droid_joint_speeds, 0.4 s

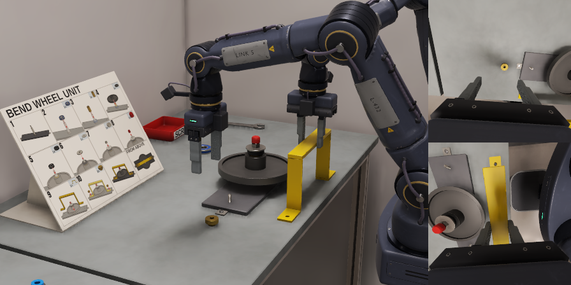R joints -42 28 -4 101 -15 65 136, 372 2 1001, -1 0 -100, -100 -1 1, 36. L joints -1 26 -2 79 -20 75 4, 511 283 1022, 0 0 -100, 1 -100 0, 80. Torso joints 487. Base. Camera -116 1463 1527, 43 -84 -33, -89 -46 -1

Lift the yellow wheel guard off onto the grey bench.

[0.00, 0.01, 0.00, 0.00, 0.00, -0.01, 0.00, 0.50, 0.00, 0.00, 0.00, 0.00, 0.00, 0.00, 0.00, 0.28, 0.000, 0.000, 0.000, 0.000]
